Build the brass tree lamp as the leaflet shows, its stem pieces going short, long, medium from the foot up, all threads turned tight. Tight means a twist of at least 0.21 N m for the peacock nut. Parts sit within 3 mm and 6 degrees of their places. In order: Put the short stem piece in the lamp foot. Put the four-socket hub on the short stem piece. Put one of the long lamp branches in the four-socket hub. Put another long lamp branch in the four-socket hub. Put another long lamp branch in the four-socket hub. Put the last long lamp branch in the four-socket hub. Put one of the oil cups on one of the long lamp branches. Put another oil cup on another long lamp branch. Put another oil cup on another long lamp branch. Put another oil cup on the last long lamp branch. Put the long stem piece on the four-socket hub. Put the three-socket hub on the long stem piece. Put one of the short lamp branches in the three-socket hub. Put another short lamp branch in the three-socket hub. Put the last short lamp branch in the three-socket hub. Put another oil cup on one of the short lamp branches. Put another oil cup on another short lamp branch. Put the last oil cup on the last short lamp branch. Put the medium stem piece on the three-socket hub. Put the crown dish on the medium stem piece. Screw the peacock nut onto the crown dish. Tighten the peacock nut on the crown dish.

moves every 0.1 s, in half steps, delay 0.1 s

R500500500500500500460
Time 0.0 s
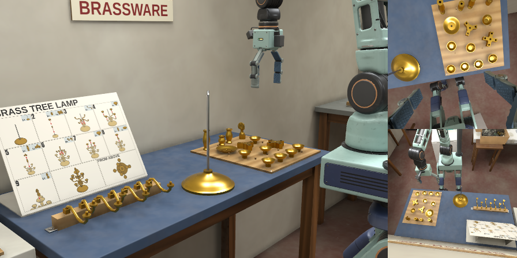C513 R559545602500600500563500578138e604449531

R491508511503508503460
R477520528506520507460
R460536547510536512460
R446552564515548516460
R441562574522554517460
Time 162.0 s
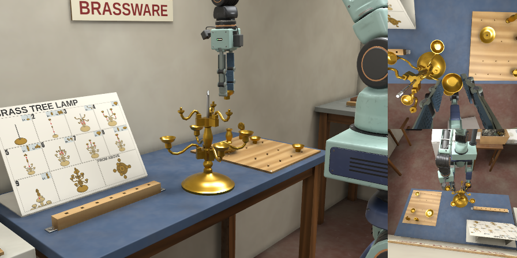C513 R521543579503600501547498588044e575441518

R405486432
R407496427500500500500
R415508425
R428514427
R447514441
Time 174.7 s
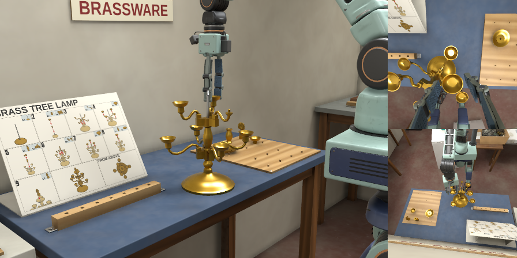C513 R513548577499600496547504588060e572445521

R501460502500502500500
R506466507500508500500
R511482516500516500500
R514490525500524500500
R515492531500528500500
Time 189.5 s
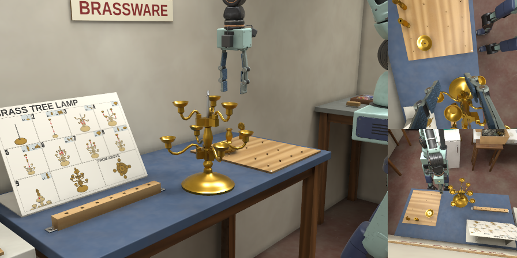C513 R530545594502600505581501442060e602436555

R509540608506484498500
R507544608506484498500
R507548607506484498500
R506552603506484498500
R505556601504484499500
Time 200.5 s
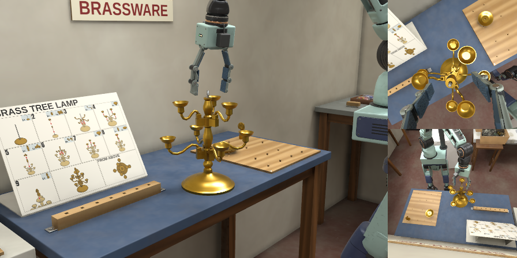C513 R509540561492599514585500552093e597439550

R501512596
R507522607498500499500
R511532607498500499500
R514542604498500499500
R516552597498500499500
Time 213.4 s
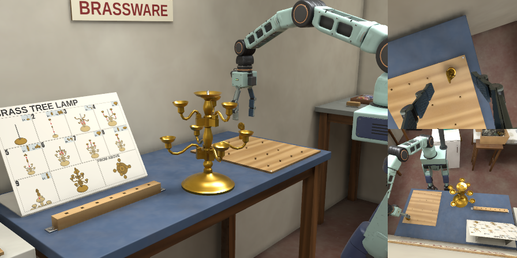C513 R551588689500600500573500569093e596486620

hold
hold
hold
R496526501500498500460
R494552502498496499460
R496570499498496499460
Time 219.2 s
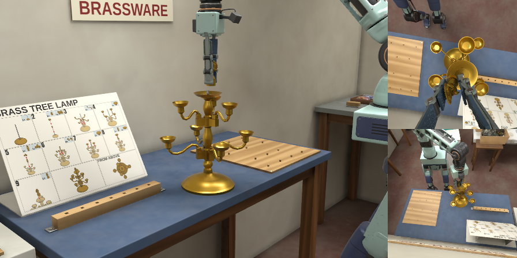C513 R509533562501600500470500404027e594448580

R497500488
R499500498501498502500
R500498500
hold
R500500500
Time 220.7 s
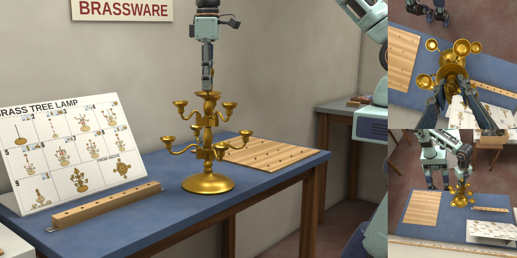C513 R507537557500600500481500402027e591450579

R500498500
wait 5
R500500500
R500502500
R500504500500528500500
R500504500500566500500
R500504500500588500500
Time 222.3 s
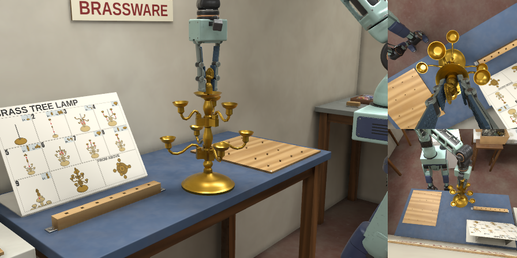C513 R507537557500600499410500456027e592446573

R500502500500594500500
R498502501500596500500
R498502501500594500500
R498502501498594501500
R498502501498594501500
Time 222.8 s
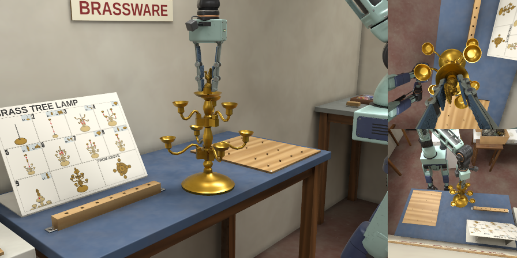C513 R507538557500600500413500550027e592444566

R498502501500594500500
R498502501500594500500
R498502501500594500500
R496502501500596500500
R496500501500596500500
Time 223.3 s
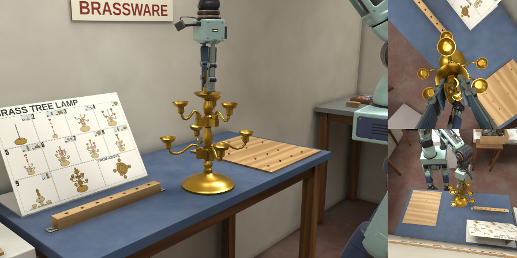C513 R508538557500600500483500599027e592443560

R496500501498594501500
R496502501498594501500
R497502503498594501500
R497502503500594500500
R497500503500596500500
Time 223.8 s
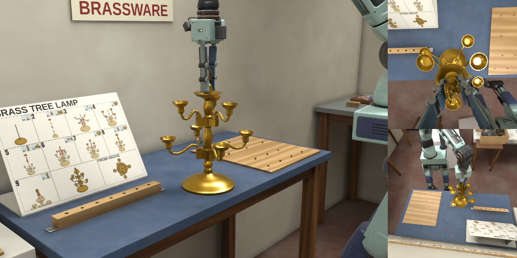C513 R507538557501600499565500576027e592443555

R497502503500594500500
R497502503500594500500
R499502502500594500500
R499502502500596500500
R499502502502596499500
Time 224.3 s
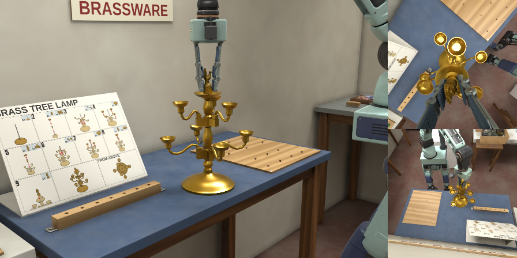C513 R507538557500600499600500507027e592443552

R499502502502594499500
R499502502500594500500
R499504504499594498500
R499504502499594498500
R499502502499596498500
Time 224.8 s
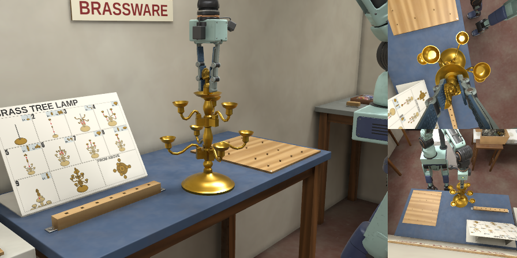C513 R507538557500600499563499422027e592443546

R499502502499596498500
R499502502499584498500
R499502502500546500500
R499502502500516500500
hold
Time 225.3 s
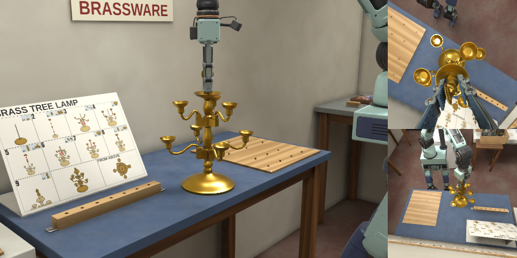C513 R507538557500600499503499400027e591443543

hold
R500500500500500500500
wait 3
R498500501500500500517
hold
hold
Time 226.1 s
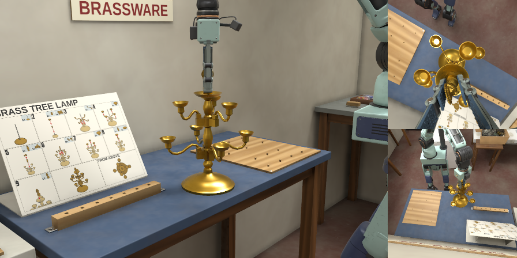C513 R507538557500600499501499400027e591443543

hold
hold
hold
R502502499500490500500
R502502501500450500500
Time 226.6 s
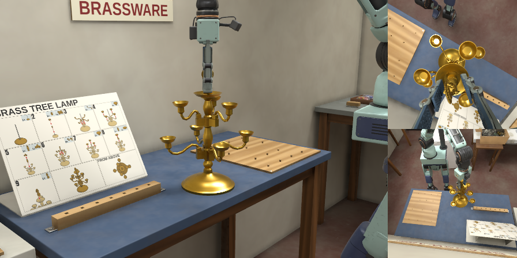C513 R507538557500600499504499400045e591443543

R501502502501410502500
R499500502501390502500
R500500500502386499500
R500500500502384499500
R499500498500386500500
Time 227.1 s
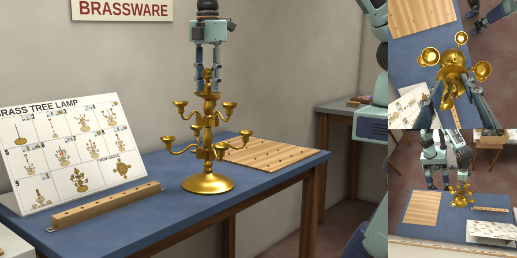C513 R507538557500600500579500438045e592443547

R500498500500386500500
R500500500500384500500
R500500500500384500500
R500500500500386500500
R500500500500386500500
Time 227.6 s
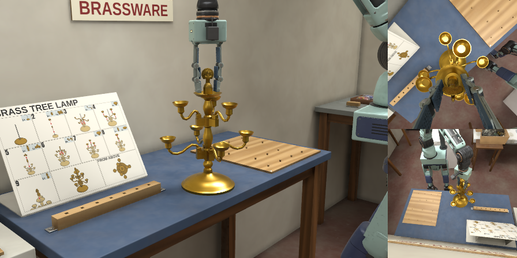C513 R507538557500600500592500539045e592443553

R502500499500386500500
R500500500500384500500
R500500500500384500500
R500502500500386500500
R500500500500386500500
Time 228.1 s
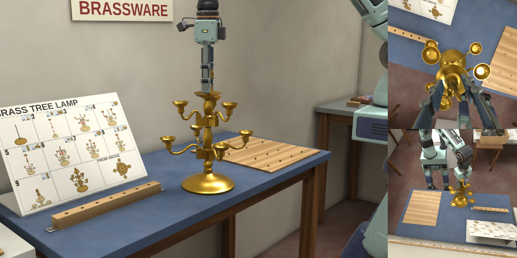C513 R507538557500600500509500600045e592443559

R500500500500386500500
R500500500500386500500
R500500500500386500500
R500500500501384502500
R500500500501386502500
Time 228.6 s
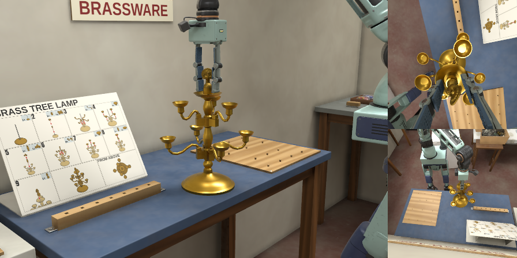C513 R507538557500600499412500547045e592444566

R500500500500384500500
R499500498502384499500
R500502500502386499500
R502500499500386500500
R500500500500384500500
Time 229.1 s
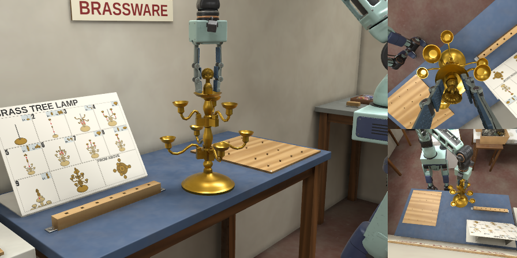C513 R507538557500600500411500454045e592446571

R500500500500386500500
R499500498500386500500
R500500500500386500500
R500502500502392499500
R500500500500434500500e494514523
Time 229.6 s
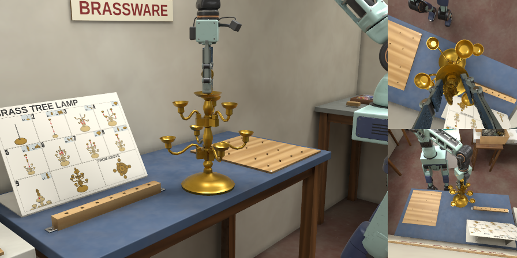C513 R507538557500600499498499400045e591449579

R499500498500476500500
R501500502500496500500
hold
R500500500
R500500500500502500476
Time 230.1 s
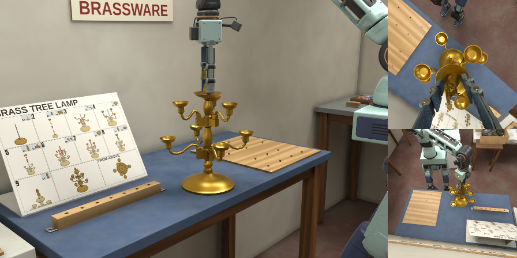C513 R507538557500600500518500402045e590451582

hold
R499500498500500500500
hold
hold
hold
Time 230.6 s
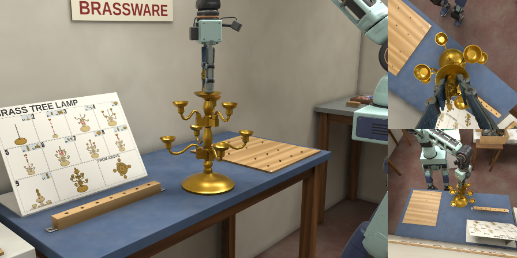C513 R507538557500600500518500402027e590451582

R498500501500508500492
R500500500500544500500
R500500500500584500500
R500500500500604500500
R500500500500606500500
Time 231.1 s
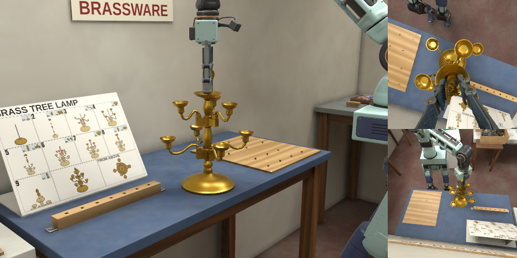C513 R507538557500600500466500406027e591449578

R500500500500608500500
R500500500500610500500
R498500501501606502500
R498500501501608502500
R498500501500610500500
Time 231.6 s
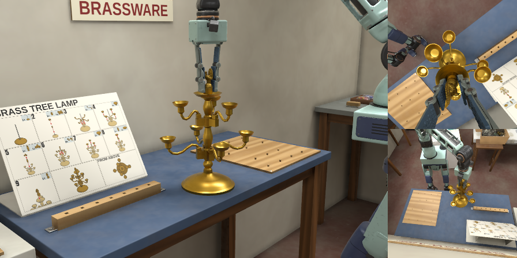C513 R507538557500600500402500478027e592446570

R498500501498610501500
R498500501500610500500
R498500501500608500500
R498500501500606500500
R498500501500608500500
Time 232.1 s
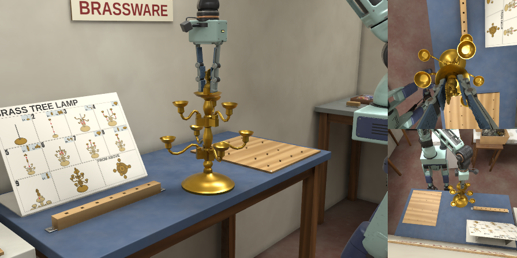C513 R507538557500600499423501563027e592444565

R498500501500610500500
R498498501500608500500
R498498501500606500500
R498498501500608500500
R499498502500608500500
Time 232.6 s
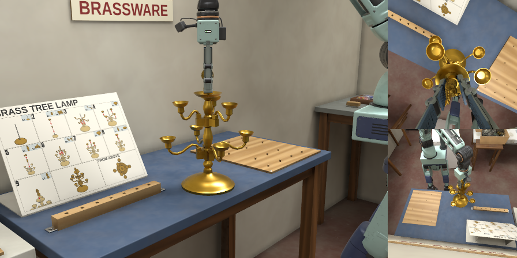C513 R507538557501600500512500599027e592443559

R499498502500608500500
R499498502501608502500
R499498502501608502500
R499498502500606500500
R499498502500610500500
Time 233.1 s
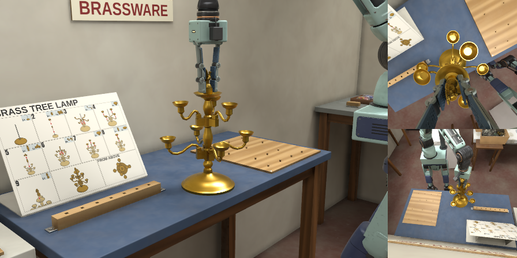C513 R507538557500600500590500544027e592443554

R499498502500610500500
R499498502500608500500
R499498502500606500500
R499498502500608500500
R499498502500610500500
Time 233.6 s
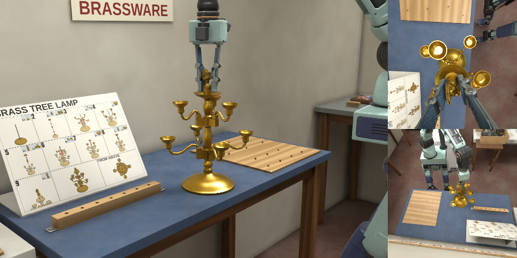C513 R507538557500600499579500438027e592443547

R499498502499608498500
R499498502499608498500
R499500502500600500500
R499498502500564500500
hold
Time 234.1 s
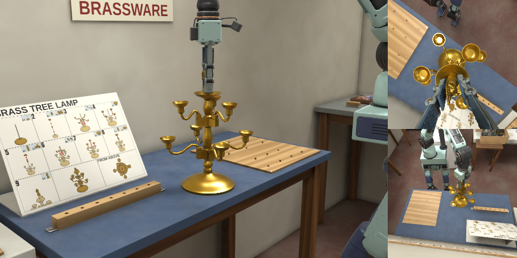C513 R507538557500600499503499400027e591443542

hold
hold
R499498502500500500517
hold
hold
hold
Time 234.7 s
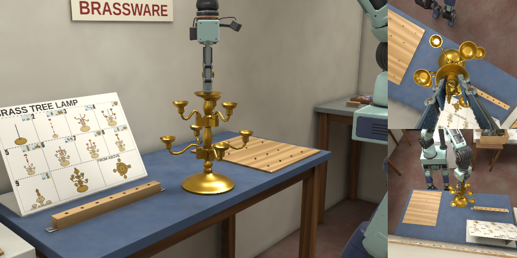C513 R507538557500600499501499400039e591444542

hold
hold
R500502500501474502500
R500502500501428502500
R502500499502398499500
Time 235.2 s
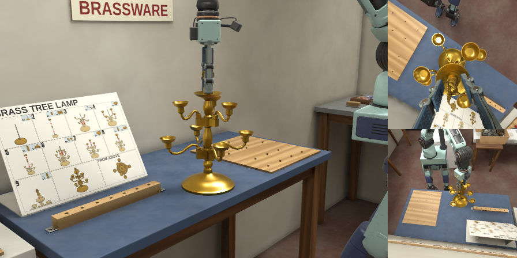C513 R507538557500600500517500401044e591443543

R500498500502388499500
R500498500500386500500
R500500500500386500500
R500500500501386502500
R500500500500386500500
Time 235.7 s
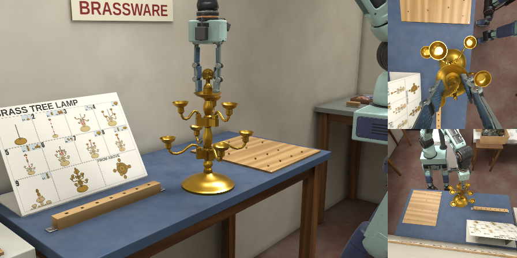C513 R507538557500600500593500464044e592443548

R500500500500384500500
R500502500500386500500
R500500500500384500500
R500498500500386500500
R500500500500386500500
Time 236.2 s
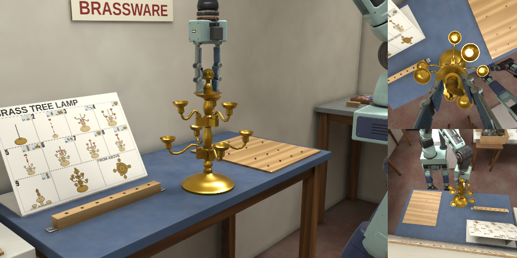C513 R507538557500600500576500565044e592443554

R500500500500386500500
R500500500500386500500
R500500500501386502500
R500500500501386502500
R500500500502386499500
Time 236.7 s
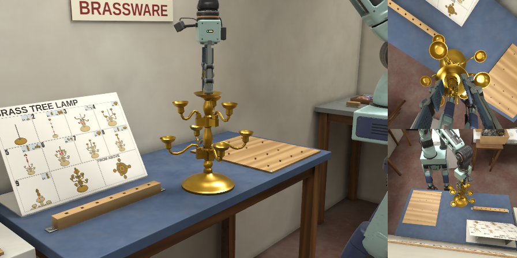C513 R507538557500600499480501598044e592443560

R500500500502386499500
R500500500500388500500
R502500499500388500500
R500500500500388500500
R499500498500384500500
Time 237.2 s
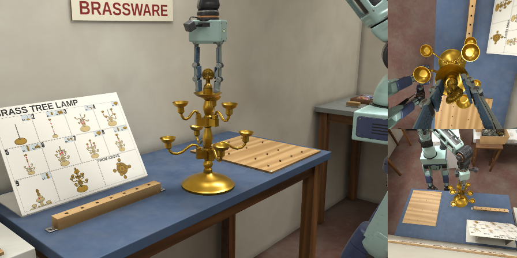C513 R507538557500600500405500530044e592444566

R500500500500386500500
R500502500502386499500
R500500500500388500500e497514532
R500500500500388500500
R500500500500384500500
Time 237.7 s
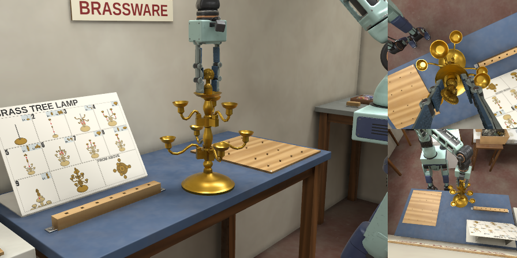C513 R507538557500600500435500424044e591448575

R499500498500386500500
R500500500500384500500
R500500500500412500500
R500502500500456500500
hold
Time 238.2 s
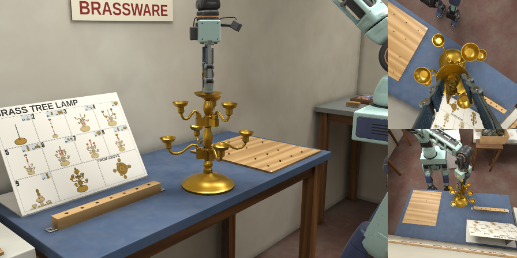C513 R507538557500600499512499401044e590451581

R500500500
hold
R500500500500500500477
hold
hold
hold
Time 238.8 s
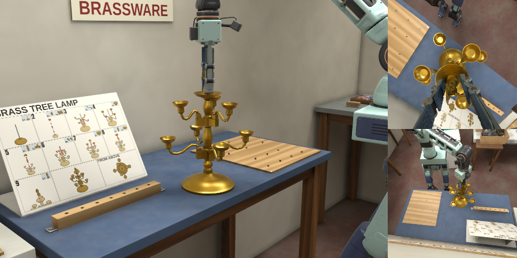C513 R507538557500600499513499401032e590451581

hold
hold
R500500500500524500492
R500500500500568500500
R500500500500598500500
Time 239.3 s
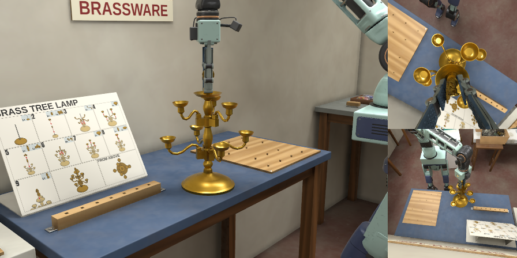C513 R507538557500600499499499400027e590451581

R500500500500604500500
R500500500500608500500
R500500500500608500500
R500500500500608500500
R500500500500606500500
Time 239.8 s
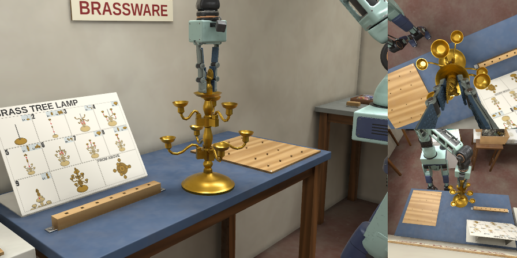C513 R507538557500600500416500445027e591447573

R500498500500608500500
R500498500500608500500
R498498501500606500500
R498498501500608500500
R498498501500606500500
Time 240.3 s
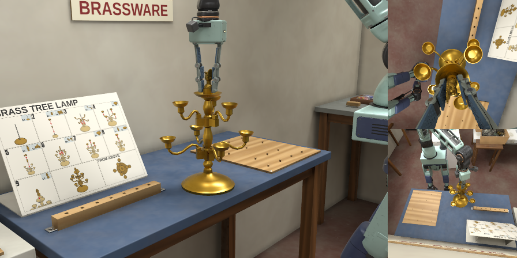C513 R507538557500600499413501549027e592444566

R498498501500608500500
R498498501500608500500
R498498501500608500500
R498498501500606500500
R496498501500608500500
